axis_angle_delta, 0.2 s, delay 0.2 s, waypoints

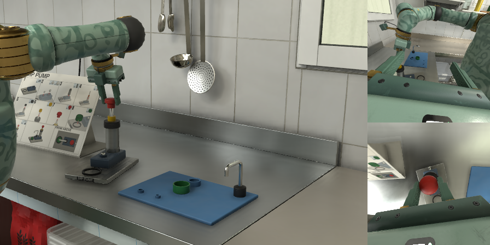R 552 -58 226, 31 6 -95, 20 -98 0, 40. L 399 148 351, -5 -100 -7, -99 6 -12, 110. Base. Camera -638 -1153 546, 80 54 -24, 56 -83 1

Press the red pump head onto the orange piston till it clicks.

right position: 0.0 0.0 -1.2; rotation: -0.27 0.96 -0.08 0.1; gripper: 3.1
left position: 0.0 0.0 0.0
base: 0.0 0.0 0.0
